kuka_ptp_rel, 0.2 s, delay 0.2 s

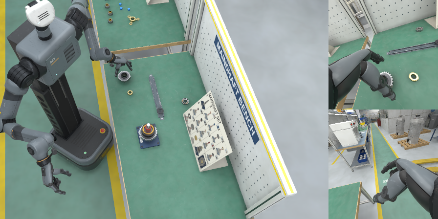R joints -12 41 18 124 20 -74 94, 514 -502 404, 62 25 -74, 29 -95 -8, 48, tips 17 2 124, 28 90 125, 6 44 75, -13 40 66. L joints -50 54 -28 129 -29 -63 132, 251 341 135, 22 -15 -96, -40 -92 5, 96, tips 17 12 122, 29 -102 125, 6 -107 124, -13 -40 67. Torso joints 861. Base. Camera 1062 -663 1922, -21 44 -87, 85 52 6

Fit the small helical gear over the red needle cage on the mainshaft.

R: GRIP(48.4)
L: PTP_REL {A1 0.30, A2 -1.63, A3 -0.38, A4 -3.75, A5 0.21, A6 -0.93, A7 0.34}
